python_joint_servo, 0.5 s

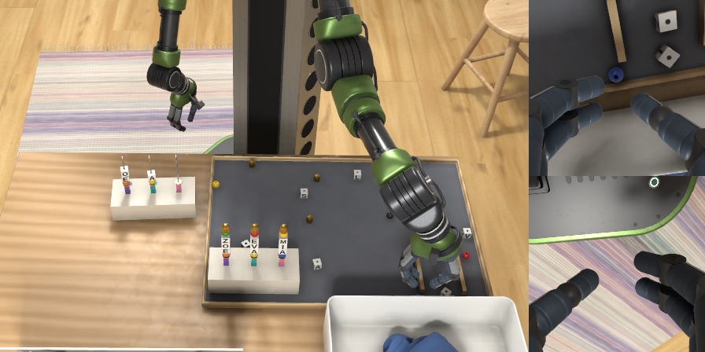R joints -20 -12 37 14 -64 9, 73 -198 506, 0 -1 -100, 100 0 0, 27, tips 0 -23 145, 12 22 147, -12 22 147. L joints 54 35 58 -35 -73 -117, 403 765 900, 0 -1 -100, -38 93 -1, 21, tips 0 20 145, 12 -18 146, -12 -18 146. Torso joints 684. Base. Camera 1283 1043 2102, -54 -42 -73, -63 78 2
right.servo_j([-0.354, -0.213, 0.645, 0.244, -1.110, 0.166])
right.gripper.move(0.027)
right.move_thumb(0.000, -0.023, 0.145)
right.move_index(0.012, 0.022, 0.147)
right.move_middle(-0.012, 0.022, 0.147)
left.servo_j([0.941, 0.616, 1.007, -0.606, -1.270, -2.046])
left.gripper.move(0.021)
left.move_thumb(0.000, 0.020, 0.145)
left.move_index(0.012, -0.018, 0.146)
left.move_middle(-0.012, -0.018, 0.146)
torso.move(0.684)
base.move(0.000, 0.000, 0.000)

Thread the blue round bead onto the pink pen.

right.move_thumb(0.000, -0.023, 0.146)
right.move_index(0.012, 0.021, 0.147)
right.move_middle(-0.012, 0.021, 0.147)
left.servo_j([0.944, 0.620, 0.969, -0.617, -1.242, -2.014])
